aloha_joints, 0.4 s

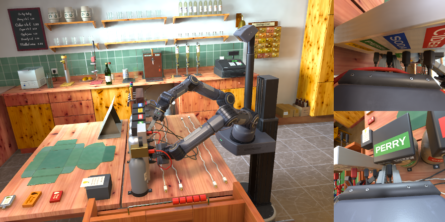R joints -24 66 31 49 -61 47 66, 671 189 225, 57 35 -75, 0 -91 -42, 15. L joints 40 55 22 65 -139 -52 140, 669 309 115, 57 -71 -41, 0 -49 87, 15. Torso joints 496. Base. Camera 684 1579 823, -8 -94 -33, -99 11 -5
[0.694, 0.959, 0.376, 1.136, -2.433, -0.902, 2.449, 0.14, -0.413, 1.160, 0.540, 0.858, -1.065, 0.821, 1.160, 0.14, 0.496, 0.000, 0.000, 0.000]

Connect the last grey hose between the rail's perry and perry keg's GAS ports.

[0.695, 0.957, 0.375, 1.138, -2.434, -0.904, 2.450, 0.27, -0.413, 1.160, 0.542, 0.858, -1.063, 0.823, 1.159, 0.27, 0.496, 0.000, 0.000, 0.000]
